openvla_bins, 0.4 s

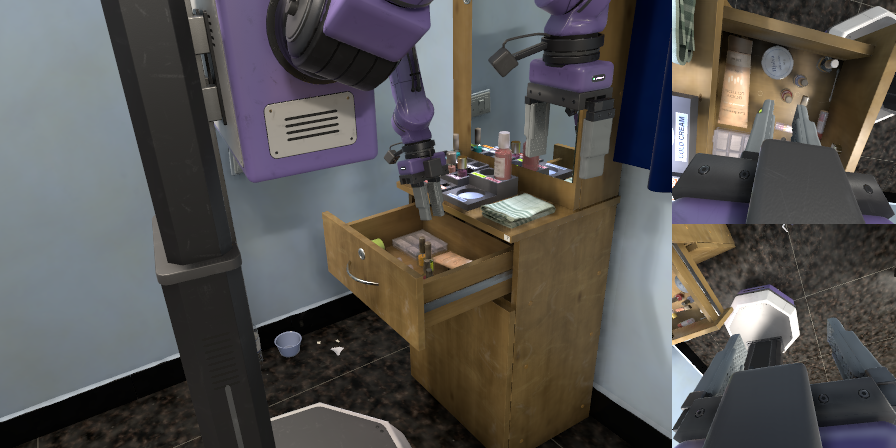R 297 -89 704, 9 90 41, 32 37 -87, 94. L 205 -25 1148, 22 96 15, -87 27 -42, 24. Base. Camera 1159, -9 -91 -41

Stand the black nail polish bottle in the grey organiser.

128 128 128 128 128 128 255 109 183 99 125 174 143 64 128 128 128
